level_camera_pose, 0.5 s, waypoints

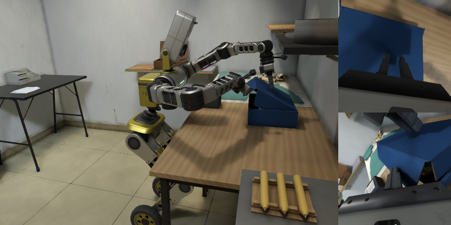R 393 367 1341, 51 42 75, 57 49 -66, 0. L 530 359 1345, 21 97 -15, -31 -8 -95, 26. Base. Camera 1307, -1 34 94, 100 4 0
R598592585551542575557549434000 L632590586521597485469492405026 B500500500

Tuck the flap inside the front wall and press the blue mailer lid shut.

L643595578517594470472476407006
